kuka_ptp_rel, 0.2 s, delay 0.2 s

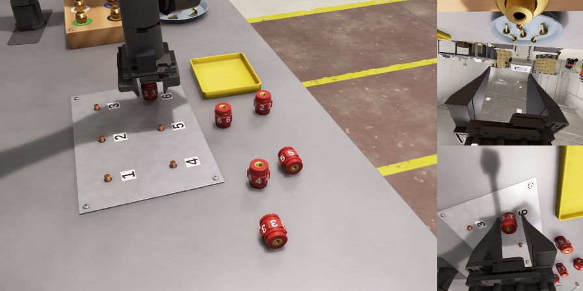R joints 32 19 105 56 89 119, 347 -73 24, 0 1 -100, 100 6 0, 43. L joints -1 -39 155 1 86 -6, 358 296 106, 89 -6 -46, 10 99 7, 75. Camera 395 -759 435, 8 78 -63, 99 -12 -2

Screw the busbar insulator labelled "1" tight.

R: PTP_REL {A1 -0.43, A2 3.37, A3 -4.98, A4 1.25, A5 -0.13, A6 -20.30}
